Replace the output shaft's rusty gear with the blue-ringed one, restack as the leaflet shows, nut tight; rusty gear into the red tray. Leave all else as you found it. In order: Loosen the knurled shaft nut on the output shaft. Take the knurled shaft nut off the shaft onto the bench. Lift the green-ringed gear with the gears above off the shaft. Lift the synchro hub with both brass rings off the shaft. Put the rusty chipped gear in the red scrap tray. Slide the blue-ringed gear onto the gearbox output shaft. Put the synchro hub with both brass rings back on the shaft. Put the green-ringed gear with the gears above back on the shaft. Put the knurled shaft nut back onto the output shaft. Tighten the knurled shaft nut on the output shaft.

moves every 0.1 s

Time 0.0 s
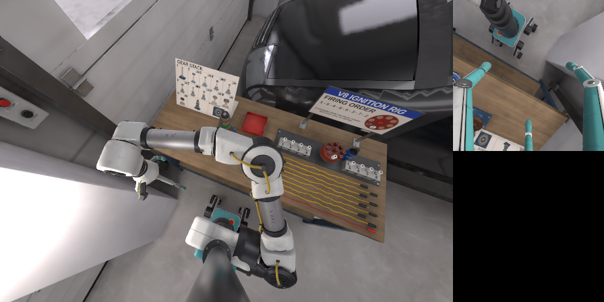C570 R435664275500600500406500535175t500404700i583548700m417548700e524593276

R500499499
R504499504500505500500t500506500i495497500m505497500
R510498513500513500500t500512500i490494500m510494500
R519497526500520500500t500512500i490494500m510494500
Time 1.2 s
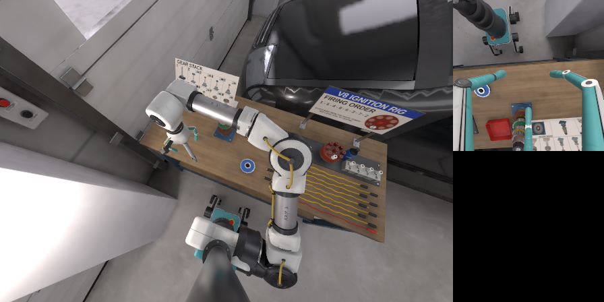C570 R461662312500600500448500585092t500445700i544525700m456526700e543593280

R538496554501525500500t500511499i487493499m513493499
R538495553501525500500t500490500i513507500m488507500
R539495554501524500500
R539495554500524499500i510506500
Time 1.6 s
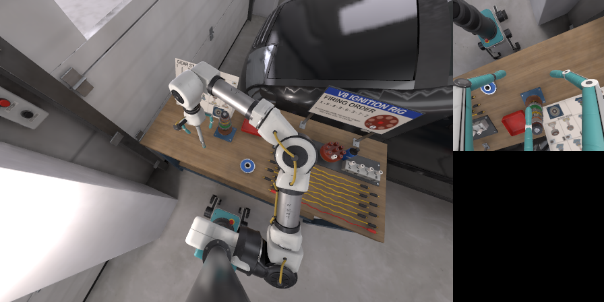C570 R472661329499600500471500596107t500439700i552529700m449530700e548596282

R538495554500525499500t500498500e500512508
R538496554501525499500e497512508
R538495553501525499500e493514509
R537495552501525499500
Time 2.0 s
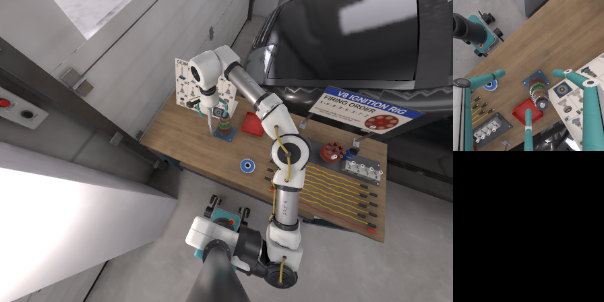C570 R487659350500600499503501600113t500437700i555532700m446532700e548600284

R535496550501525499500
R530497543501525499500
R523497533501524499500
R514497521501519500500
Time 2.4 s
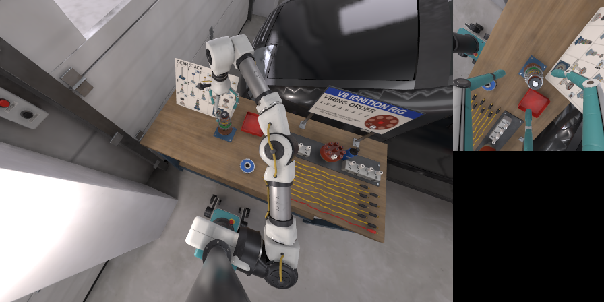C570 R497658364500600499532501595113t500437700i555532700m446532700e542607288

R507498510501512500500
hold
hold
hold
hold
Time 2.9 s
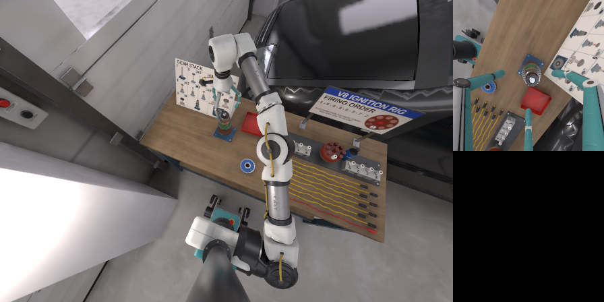C570 R498658366500600500538500592113t500437700i555532700m446532700e540609289

hold
R499499498
R498499497
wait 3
R500500499500501500500
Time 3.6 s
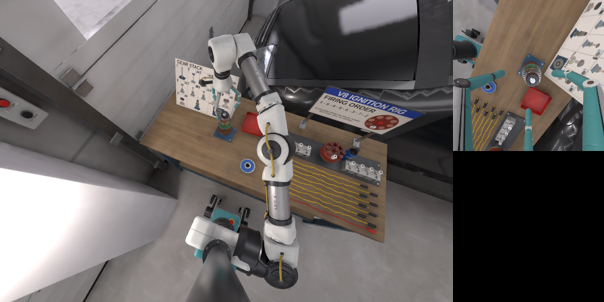C570 R498658365500600500538500592113t500437700i555532700m446532700e541608289

R502509502500508499500t500506500i495497500m505497500
R504519505500516499500t500512500i490494500m510494500
R505525508500522500500t500512500i490494500m510494500
R504524508501526500500t500512500i490494500m510494500
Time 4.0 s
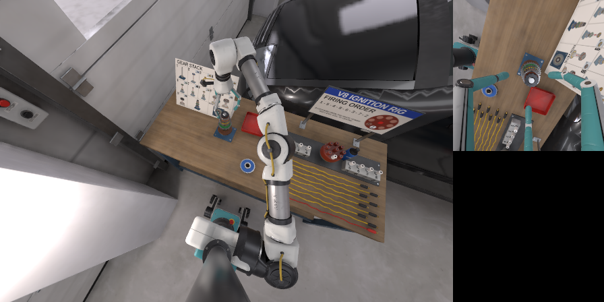C570 R499663367500600500551500586093t500447700i546527700m454527700e542611290

R503516504501538500500t500512500i490494500m510494500
R501507501501552500500t500512500i490494500m510494500
R500502499500562500500t500511500i490494500m510494500
R499500499500567500500t500506499i493496499m507496499
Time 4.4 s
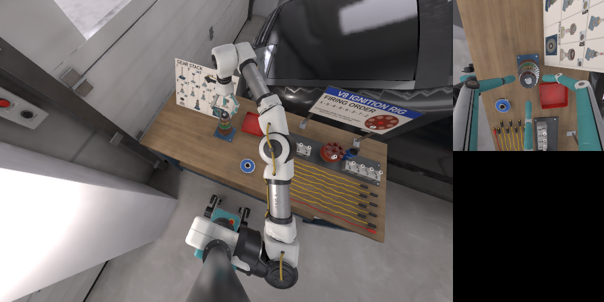C570 R500667369500600500588500548065t500462700i534520700m466520700e543612291

R498499499500568500500t500520495i475486493m525486493e495500499
R498499499501569500500t500501500i498499500m502499500
R499499498501569500500
R499499498500569500500
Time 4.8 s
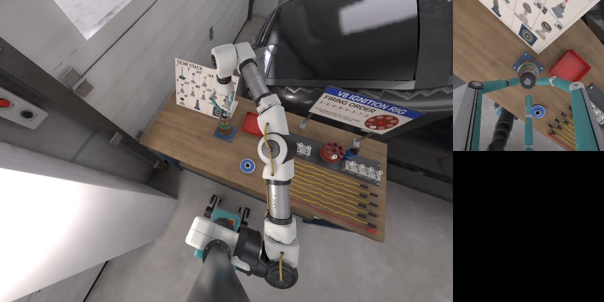C570 R500667369500600500596500471048t500468699i526515699m475515699e542610290

R500499499500568500500
R499499499500568500500
R499499498500568500500
R500499498501569500500
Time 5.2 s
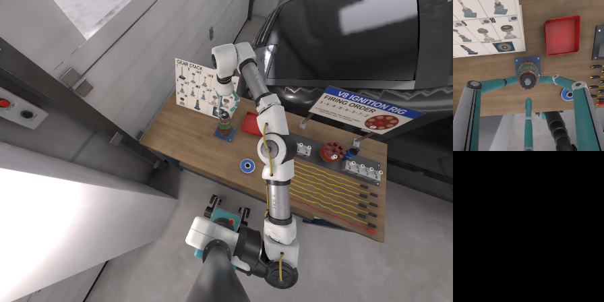C570 R500667369500600500546500411055t500466699i529517699m471517700e542610290

R500500499501569500500
R499499499501569500500
R499499498500569500500e499507503
R499499498500568500500
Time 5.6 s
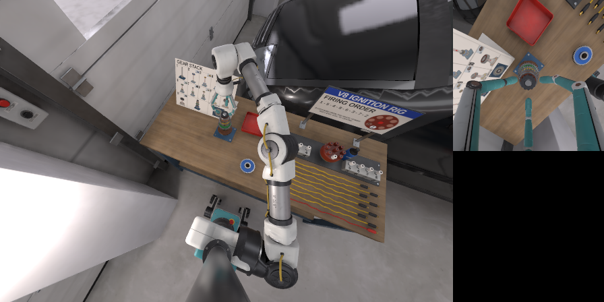C570 R500667369500600500469501405055t500466699i529517699m471517700e542609290

R499499499500569500500
R499499499500569500500
R499500498500569500500
R499499498500568500500
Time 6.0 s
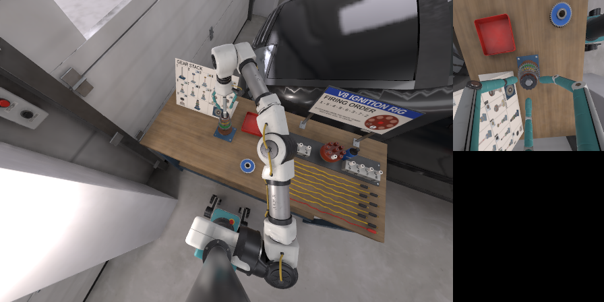C570 R500667369501600500410500456055t500466699i529517699m471517700e542610290

R500499499501568500500
R499499499501568500500
R499499499501569500500
R499499498500565501500
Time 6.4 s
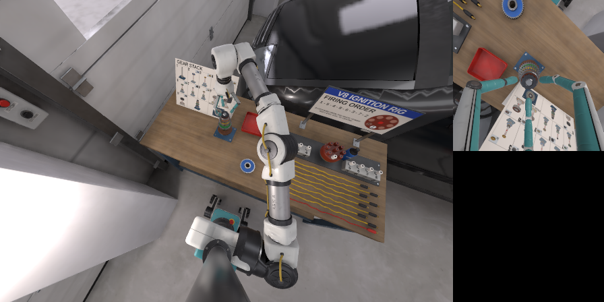C570 R500667369501600500406500533055t500466699i529517699m471517700e541609289

R500500498500547501500
hold
hold
R499499499
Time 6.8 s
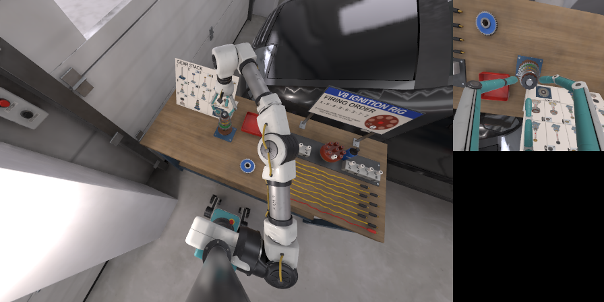C570 R500667368500600500427500568055t500466699i529517699m471517700e542608289

hold
hold
hold
R498509498500505499500
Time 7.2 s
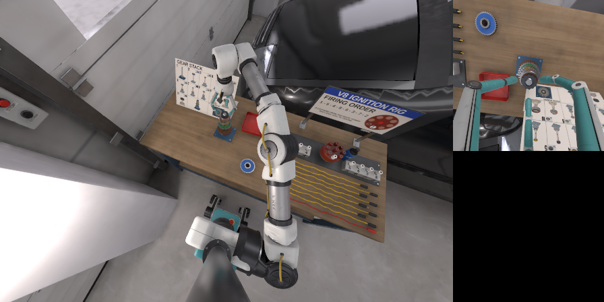C570 R500667369500600500427500569055t500466699i529517699m471517700e541608289

R498518498500510499500t500502500i498499500m502498500
R498524499500513500500t500508500i493496500m507496500
R499522499500513500500t500512500i490494500m510494500
R499514499500510500500t500512500i490494500m510494500
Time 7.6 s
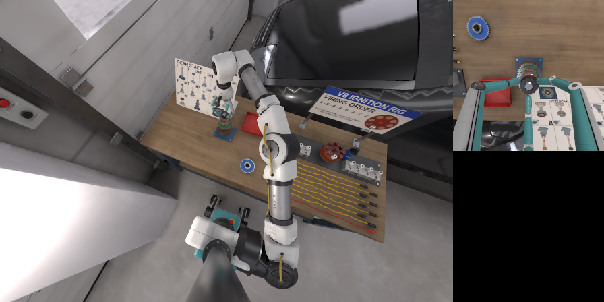C570 R499675369500600500437500578038t500475699i522513699m478513700e543609290

Rt500503499i496498499m505497499
Rt500505498i490495497m511494497
R499504499t500506497i488494496m512493495
Rt500508498i487494497m513492496
Rt500508498i486494496m514492496
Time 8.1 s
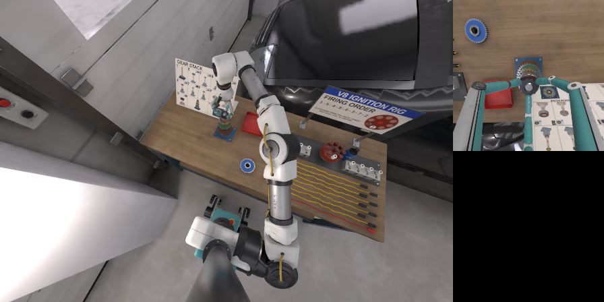C570 R500675369500600500440500580036t500477698i522512699m478512699e543609290

R499503499500487500500t500509498i485494496m515492496
R499503499500466500500
R499503499500446500500e504514508
R499503499499434499500t500505499i490493497m514497497
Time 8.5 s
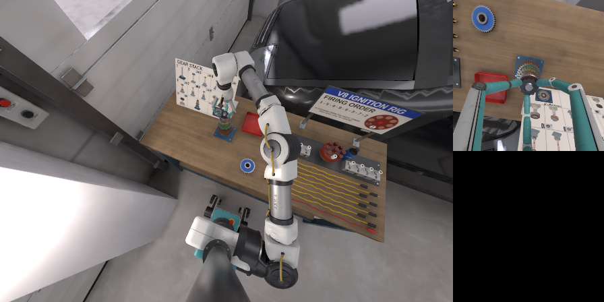C570 R500675369500600501419500559035t500478698i518516699m477509699e544610291

R499503499499430499500t500502500i496490498m513502498
R499504499499428499500t500502500i497492499m509501499
R498505498499428499500t500502500i496489498m511501498
R499505498499427499500t500504499i495490498m512500498
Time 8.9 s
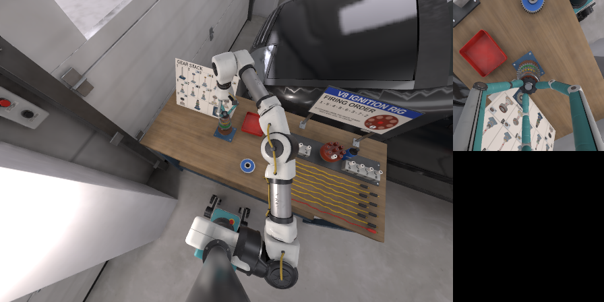C570 R500674369500600501401500483029t500480697i514516697m478503698e545613292

R499505498499427499500t500505499i494489498m514501498
R499505499499427500500t500506499i494486498m517502497
R499505498499427500500t500507499i493484498m518504497
R498505498499427500500t500508498i492483496m520506496
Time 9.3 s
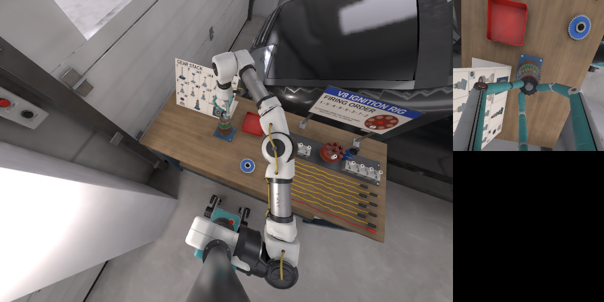C570 R500674369500600500437500422030t500482697i511520697m477495697e546615293

R498504497499427499500t500508498i492481496m521507496
R498505497499427499500t500509497i491480495m522506495
R499505497500427499500t500511497i488481494m523505494
R500505498499428500500t500513497i486481494m524504494e501503501
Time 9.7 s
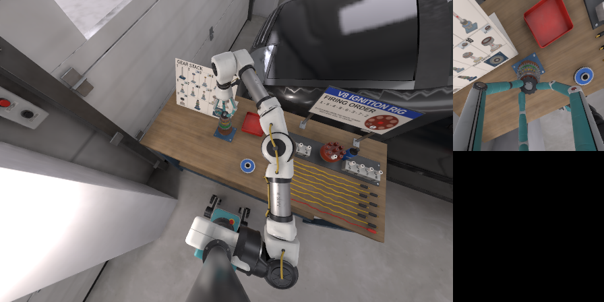C570 R499674369501600500525500403030t500481697i514518697m479495697e546616293

R500505498499428500500t500514496i483480493m525503493
R500505498499428500500t500515496i482479493m526502493
R500505498499428500500t500516495i480479491m527501491
R501505499499428500500t500517495i479478491m529500491
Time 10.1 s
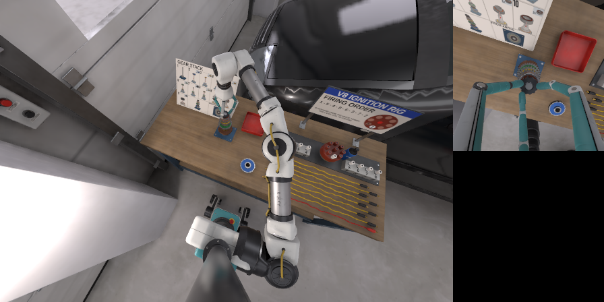C570 R500675370500600500588500452030t500481697i514518697m479496697e546617294

R500505499499428500500t500518494i478477490m530499490
R500505499499428500500
R500505499499428500500
R500505499499428499500
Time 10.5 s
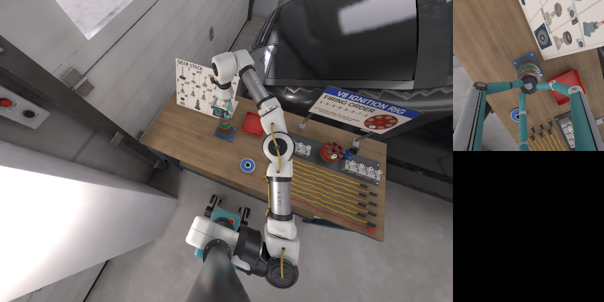C570 R500675370500600500595500532030t500481697i514519697m479496697e546618295

R500505499499428500500
R500505499499428500500
R500505499499428500500t500515496i479482492m523494492
R499505499499428499500t500503499i492489497m510501497
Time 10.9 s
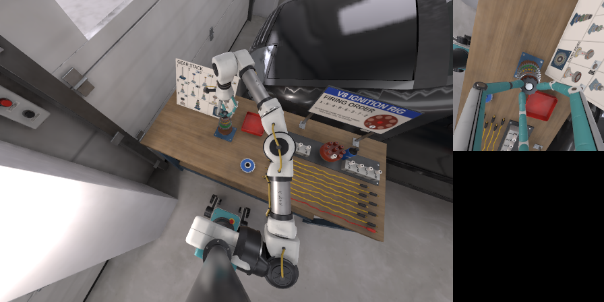C570 R500675370500600501541499591030t500481697i513519697m478496697e547619295

R499505499499441499500t500490502i508498501m495510501
R499505499499462499500t500485503i515501502m489514502
Rt500483504i517501503m488517503
Rt500481504i514499502m495515502
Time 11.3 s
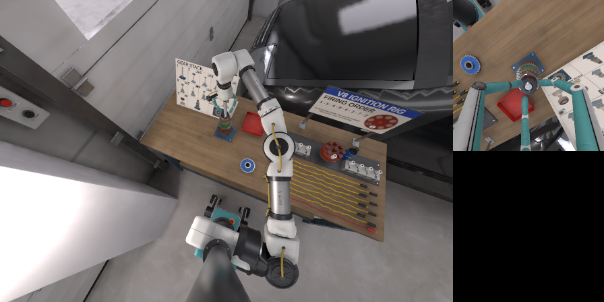C570 R500675370500600500491500600043t500480696i525520699m469509699e546620295

Rt500478504i505497500m502509500
Rt500486502i500497500m503504500
R500498499501504500500t500502500
R499498498501523500500t500507499
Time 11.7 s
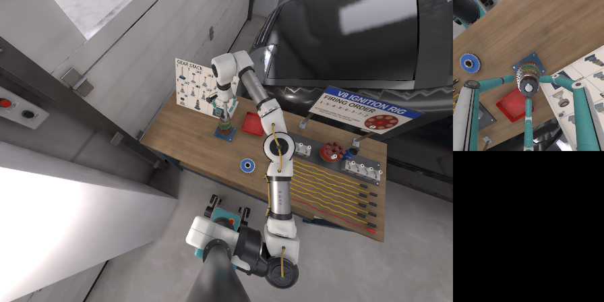C570 R500676369501600500490500599059t500460701i530516700m471517699e547620295

R500499499500545500500t500507499
R500500499500561500500e497498500
R499499499500567500500
R499499499501569500500
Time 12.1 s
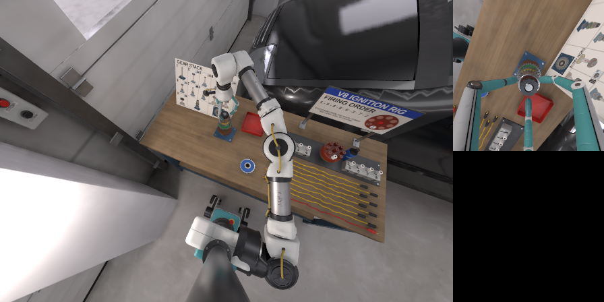C570 R499675368501600500547500588055t500466700i529516700m471517700e546618293

R499498499501570500500
R499499498501571500500
R499499498501571500500
R499500499501571500500
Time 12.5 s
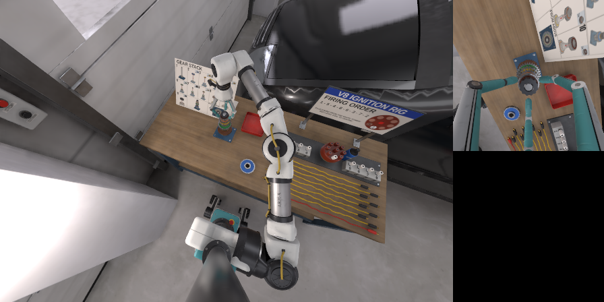C570 R499675368501600500597499526055t500466700i529516700m471517700e546617293

R499499499501571501500
R499500499500571501500
R500500499500571500500
R500500499500571500500
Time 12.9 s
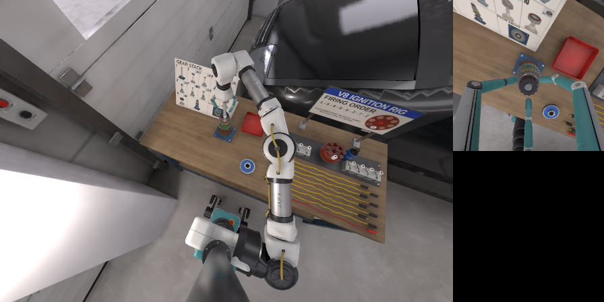C570 R499675368500600500590500456055t500466700i529516700m471517700e546616292

R499499498500570500500e495497499
R499499498501570500500
R499499499501570500500
R499499499500571500500
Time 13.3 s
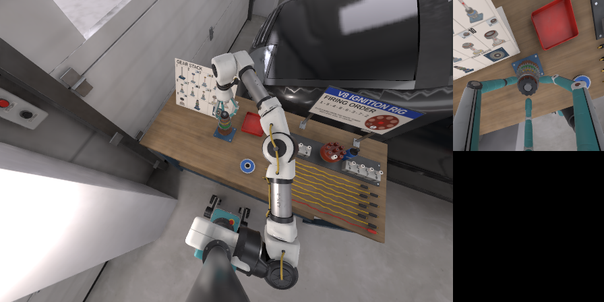C570 R499675368500600500519500402055t500466700i529516700m471517700e546614292

R499500499500571500500
R499500499500571500500
R499499499500571500500
R499499499500571500500
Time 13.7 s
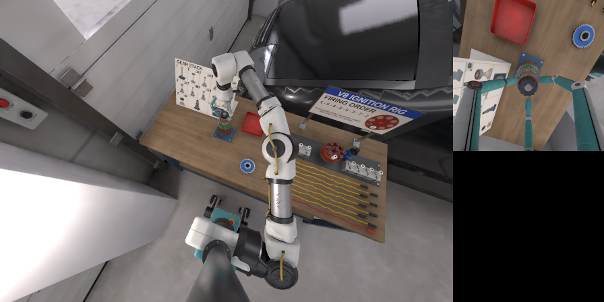C570 R499675368500600500441500419055t500466700i529516700m471517700e546613292

R499499499500571500500
R499499498500570500500
R499499498501570500500
R499499498501570500500e497495498
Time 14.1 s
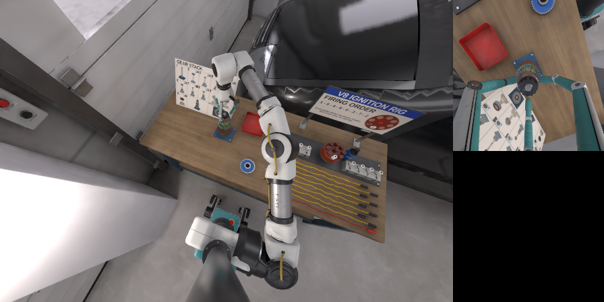C570 R499675368500600500401500488055t500466700i529516700m471517700e545612291

R499499499500571500500t500503500i497499500m502498500
R499499499500571500500t500509500i492496500m507496500
R499499499500567500500t500512500i489494500m510494500
R499499499500548500500t500511500i490494500m511494500
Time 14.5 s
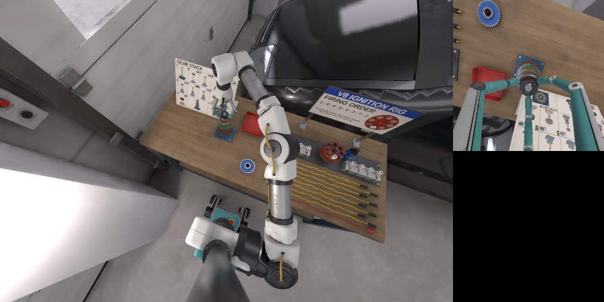C570 R499675368500600500417500557043t500473700i524514700m475514700e544611290

R499499499500526500500t500505499i492496498m507496498
R499500499t500513495i481491492m517489493
Rt500522492i470485487m527483488
Rt500522491m528483488
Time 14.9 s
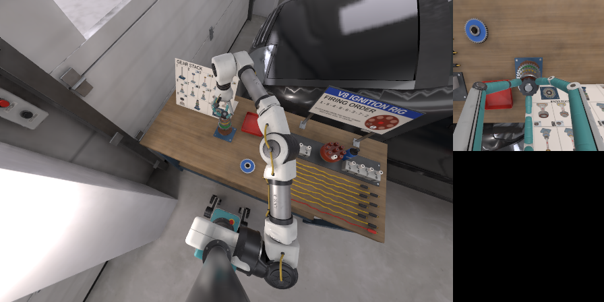C570 R499675368500600500440501580035t500477699i521511699m479513699e544610290

Rt500521493m527483489
R499498499500488500500i471485488
R499498499500466500500
R499498499500446500500
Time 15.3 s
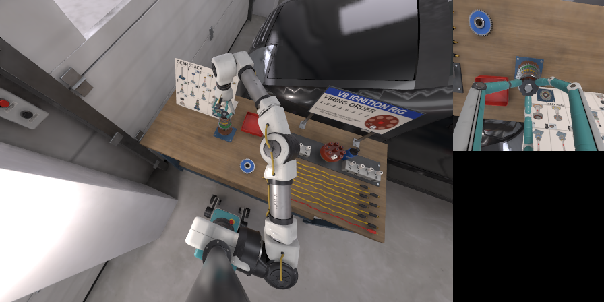C570 R499676368500600500424500565035t500477698i520512699m478512699e544611290

R500498499500435500500t500518495i476487491m524486491
R499498499500431500500t500520494i473485490m527485490
R499498499500430500500t500521493i472485488m528484488
R499499499500429500500t500514496i480489493m520489493
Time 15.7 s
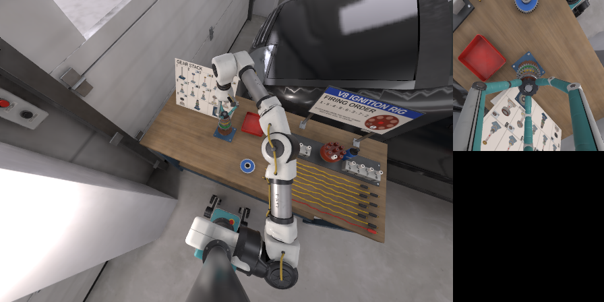C570 R499675368500600500400500491035t500477698i520512699m478512699e545612291

R499498499500429499500t500516495i478488492m523488492
R498498498500429499500t500519494i475486490m526486490
R498499498500429499500e497504502
R498498498500429500500t500515495i479488492m522488492
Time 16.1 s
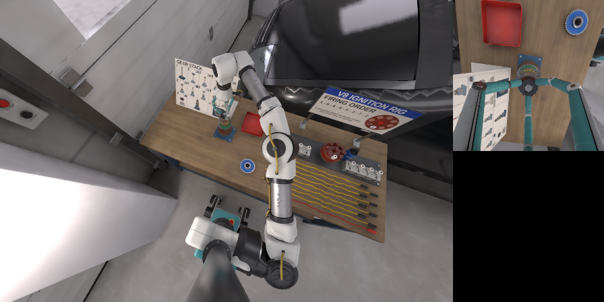C570 R499676368500600500439500421035t500477698i520512699m478512699e546614292

R498498498500429500500t500517495i476487491m524487491
R498499498500429500500t500514496i481490493m520490493
R499499498500429499500t500517495i478489492m523489492
R498498498500429499500t500519494i475487490m526487490
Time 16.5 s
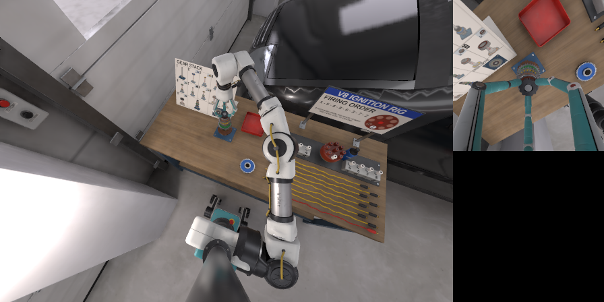C570 R499676369500600500516500401035t500476698i520511699m478512699e546615292

R498498498500429499500t500522493i472485489m528485489
R499498498500429500500
R499498497500430500500
R499499497500430500500
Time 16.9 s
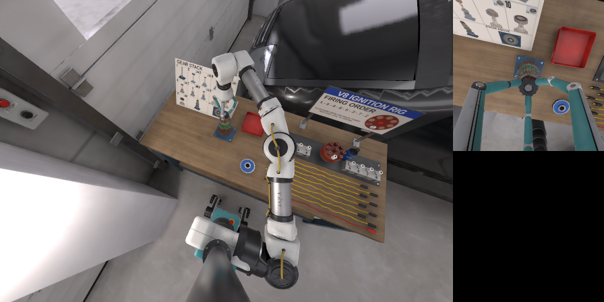C570 R499676369500600500583500444035t500477698i521511699m479512699e547616293

R499498497500429499500
R499498497500429499500
R499498497500429499500
R500498497499429500500
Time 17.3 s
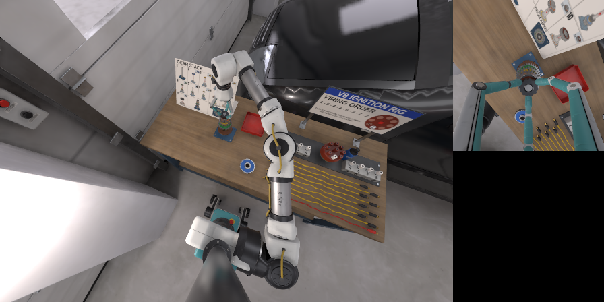C570 R499675368500600501597499523035t500477698i521511699m479512699e547617293

R500498498499429500500e496504501
R500499498499429500500
R500498498500429500500
R500498498500429500500t500510497i485492495m514492495
